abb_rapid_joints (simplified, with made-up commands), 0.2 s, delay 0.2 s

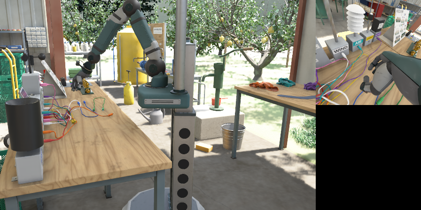R joints 13 17 128 3 44, 535 -78 130, 16 39 -91, 66 -72 -20, 12, tips 17 28 106, 17 66 108, 6 44 74. Torso joints 657. Base. Camera 65 1558 482, -1 -97 -25, -100 1 1
MoveAbsJ [13.4,16.6,128.4,2.5,43.5], v10, fine, tool0;
g_MoveTo 11.8;
Set_thumb [17.1,28.2,106.2];
Set_index [17.4,66.2,108.1];
Set_middle [6.2,43.7,74.1];
Set_torso [656.6];
Set_base [0.0,0.0,0.0];

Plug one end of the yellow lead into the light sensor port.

MoveAbsJ [8.5,10.4,136.3,-0.3,30.2], v200, fine, tool0;
g_MoveTo 12.0;
Set_thumb [17.1,27.9,106.3];
Set_index [17.4,66.1,108.0];
Set_middle [6.2,43.8,74.3];
Set_base [0.1,0.0,0.0];
